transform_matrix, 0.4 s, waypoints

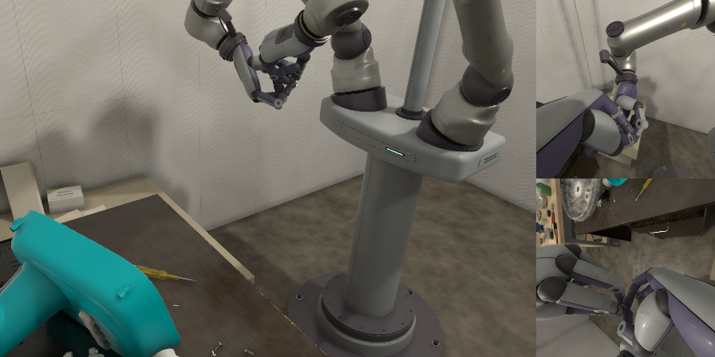R 461 38 1000, -68 74 -4, 40 33 -85, 0, tips 18 42 113, 24 57 113, 6 32 81, -11 28 72. L 487 38 1028, -53 -24 -81, -52 85 9, 0, tips 18 -43 137, 23 -58 138, 6 -61 138, -11 -28 73. Camera 1171 747 1340, -58 -65 -49, -76 65 5
right matrix: 0.615 0.404 -0.677 0.461 0.593 0.329 0.735 0.038 0.520 -0.853 -0.037 1.000; gripper: 0.000; thumb: 0.018 0.042 0.113; index: 0.024 0.057 0.113; middle: 0.006 0.032 0.081; ring: -0.011 0.028 0.072
left matrix: -0.668 -0.520 -0.532 0.487 -0.467 0.850 -0.243 0.038 0.579 0.086 -0.811 1.028; gripper: 0.000; thumb: 0.018 -0.043 0.137; index: 0.023 -0.058 0.138; middle: 0.006 -0.061 0.138; ring: -0.011 -0.028 0.073

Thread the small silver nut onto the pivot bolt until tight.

right matrix: 0.615 0.404 -0.677 0.461 0.593 0.329 0.735 0.039 0.520 -0.853 -0.037 1.000; thumb: 0.018 0.044 0.111; index: 0.024 0.054 0.113; middle: 0.005 0.032 0.081
left matrix: -0.609 -0.587 -0.533 0.487 -0.557 0.796 -0.238 0.037 0.564 0.152 -0.812 1.028; gripper: 0.006; thumb: 0.019 -0.041 0.137; index: 0.023 -0.062 0.138; middle: 0.005 -0.065 0.138
